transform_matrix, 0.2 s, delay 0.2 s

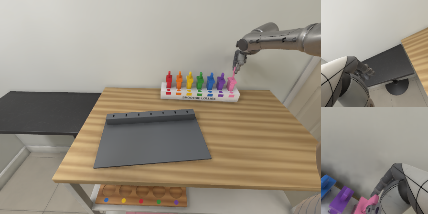R 745 -658 978, 1 4 -100, 91 -41 -1, 7, tips 16 33 134, 17 65 135, 7 48 68, -11 46 60. L 561 352 1128, 0 0 -100, -100 0 0, 104, tips 9 10 133, 25 -112 135, 7 -113 135, -11 -113 131. Base. Head -18 39. Camera 136 -27 1350, 73 -24 -63, -31 -95 0
right matrix: 0.406 0.914 0.010 0.745 0.913 -0.406 0.037 -0.658 0.038 -0.005 -0.999 0.978; gripper: 0.007; thumb: 0.016 0.033 0.134; index: 0.017 0.065 0.135; middle: 0.007 0.048 0.068; ring: -0.011 0.046 0.060
left matrix: 0.000 -1.000 -0.002 0.561 -1.000 0.000 0.001 0.352 -0.001 0.002 -1.000 1.128; gripper: 0.104; thumb: 0.009 0.010 0.133; index: 0.025 -0.112 0.135; middle: 0.007 -0.113 0.135; ring: -0.011 -0.113 0.131
base: 0.000 0.000 0.000
head: -0.319 0.683

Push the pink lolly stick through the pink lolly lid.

right matrix: 0.407 0.913 0.012 0.745 0.913 -0.407 0.037 -0.659 0.038 -0.004 -0.999 0.940; gripper: 0.000; thumb: 0.020 0.060 0.124; index: 0.022 0.038 0.123; ring: -0.011 0.045 0.060
left matrix: 0.000 -1.000 -0.001 0.561 -1.000 0.000 0.001 0.352 -0.001 0.001 -1.000 1.128
head: -0.316 0.684
